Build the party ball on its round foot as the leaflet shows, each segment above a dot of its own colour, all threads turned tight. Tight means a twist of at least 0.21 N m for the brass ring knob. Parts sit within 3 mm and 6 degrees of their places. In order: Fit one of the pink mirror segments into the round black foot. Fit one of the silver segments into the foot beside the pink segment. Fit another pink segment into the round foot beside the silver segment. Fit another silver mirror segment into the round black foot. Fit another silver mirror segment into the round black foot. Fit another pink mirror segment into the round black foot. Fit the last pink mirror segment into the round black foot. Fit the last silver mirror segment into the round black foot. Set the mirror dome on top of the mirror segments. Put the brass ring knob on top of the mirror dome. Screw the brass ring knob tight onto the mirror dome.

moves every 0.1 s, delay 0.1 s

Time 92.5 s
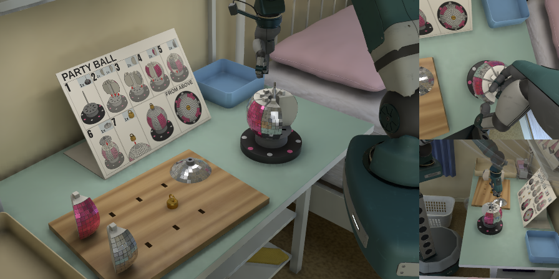C533 R527648549495579438508562578014t517525606i518565606m506544573e560543488

R459504469498454500500
R459505469497454500500
R460505469497454500500
R460505470498454501500
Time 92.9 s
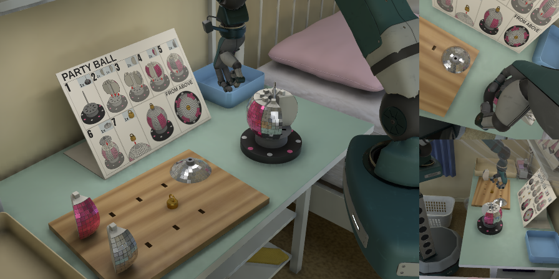C533 R511649536536576446457564563015t517526606i517568607m506543574e549545484

R459504470498455501500
R459504469497455501500
R459505469497454500500
R459505469497454501500
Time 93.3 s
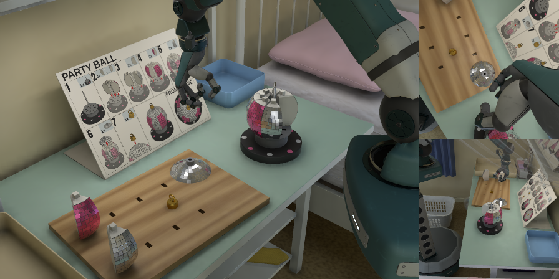C533 R494651524562576478427565520015t517525607i517568607m506544574e538547479

R459505470497455501500
R459505470496455501500
R459505469496454500500
R459504469496454501500
